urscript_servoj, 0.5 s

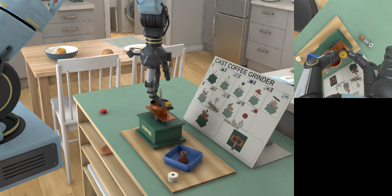R joints -4 40 18 102 -18 42 -4, 700 208 969, 0 0 -100, 81 59 0, 25, tips 0 -25 176, 30 121 160, 0 23 178, -30 121 160. Torso joints 567. Camera -69 -703 1445, 58 71 -39, 78 -63 0
servoj([-0.0764, 0.6944, 0.3217, 1.7731, -0.3114, 0.7248, -0.0620])
rq_move(213)
set_thumb([0.000, -0.025, 0.176])
set_index([0.030, 0.121, 0.160])
set_middle([0.000, 0.023, 0.178])
set_ring([-0.030, 0.121, 0.160])
set_torso([0.567])

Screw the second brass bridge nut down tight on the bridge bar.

servoj([-0.0976, 0.6903, 0.2933, 1.7719, -0.2840, 0.7235, 0.0010])
rq_move(248)
set_thumb([0.000, -0.014, 0.173])
set_index([0.030, 0.116, 0.164])
set_middle([0.000, 0.008, 0.173])
set_ring([-0.030, 0.116, 0.163])
